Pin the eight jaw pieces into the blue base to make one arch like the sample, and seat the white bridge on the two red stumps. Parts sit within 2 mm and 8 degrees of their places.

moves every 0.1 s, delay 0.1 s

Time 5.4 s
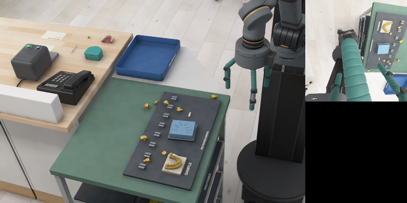C542 R561732503500600500412500452128e595655550

hold
B504500500
B513500500
B525500500
B538499500
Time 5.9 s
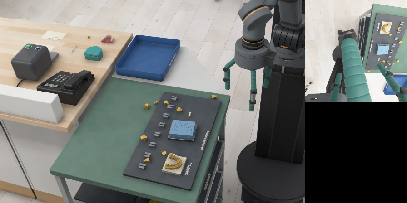C542 R560732500500600500412499452128e594655548

B548499500
B556500500
B560500500
B562499501
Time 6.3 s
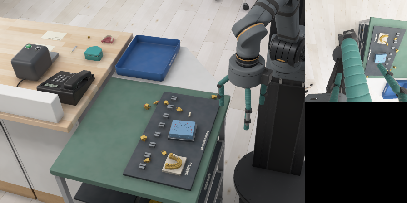C542 R552732479500600500412500452128e588655530

B562499501
B558499500
B552499500
B544500500
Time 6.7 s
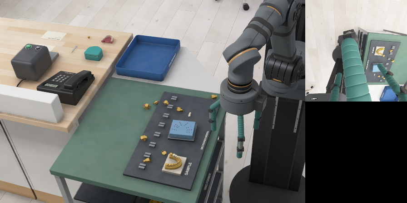C542 R543732453500600500412500452128e578655504

B533500500
B521499500
B509500500
hold
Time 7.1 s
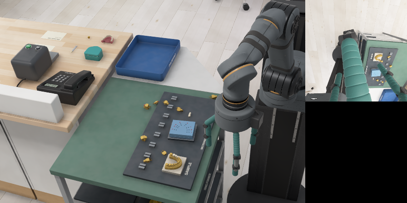C542 R538732440500600501412500452128e573655489

hold
hold
hold
hold
